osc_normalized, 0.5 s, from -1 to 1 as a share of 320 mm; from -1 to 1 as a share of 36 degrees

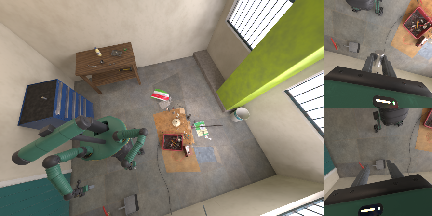R 414 -237 1082, 9 0 -100, 0 100 0, 55. L 413 228 1063, 21 -2 -98, 9 100 0, 26. Base. Camera 417 577 2402, -35 15 -92, 41 91 -1

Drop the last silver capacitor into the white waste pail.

[0.000, -0.001, 0.000, 0.000, 0.000, 0.000, 0.00, 0.000, -0.001, 0.000, 0.000, 0.000, 0.000, 1.00, 0.377, 0.051, 0.215]
